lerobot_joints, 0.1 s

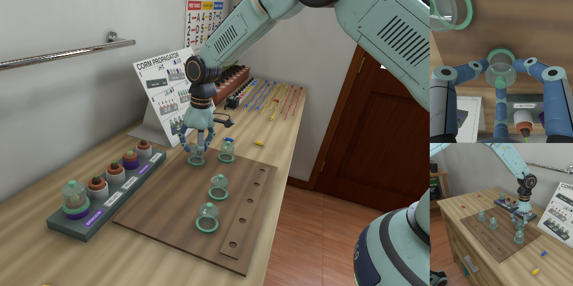R joints 19 47 83 3 44 -84, 537 -191 55, -1 0 -100, 46 89 0, 40, tips 0 -29 146, 24 14 146, -24 13 146. Torso joints 292. Base. Camera 279 454 481, 26 -83 -49, -93 -35 11
{"j1.pos": 18.9, "j2.pos": 47.3, "j3.pos": 82.8, "j4.pos": 3.0, "j5.pos": 43.8, "j6.pos": -83.6, "grip.pos": 28, "thumb_x.pos": 0.0, "thumb_y.pos": -28.6, "thumb_z.pos": 146.2, "index_x.pos": 23.6, "index_y.pos": 13.7, "index_z.pos": 146.2, "middle_x.pos": -24.2, "middle_y.pos": 13.4, "middle_z.pos": 146.0, "t1.pos": 292.2, "forward.pos": 0.0, "left.pos": 0.0, "turn_left.pos": 0.0}

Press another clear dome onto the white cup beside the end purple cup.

{"j1.pos": 18.9, "j2.pos": 46.3, "j3.pos": 83.0, "j4.pos": 2.9, "j5.pos": 44.6, "j6.pos": -83.6, "grip.pos": 17, "thumb_x.pos": 0.0, "thumb_y.pos": -12.9, "thumb_z.pos": 139.8, "index_x.pos": 3.8, "index_y.pos": 2.0, "index_z.pos": 136.5, "middle_x.pos": -4.3, "middle_y.pos": 3.1, "middle_z.pos": 136.5, "t1.pos": 292.2, "forward.pos": 0.0, "left.pos": 0.0, "turn_left.pos": 0.0}
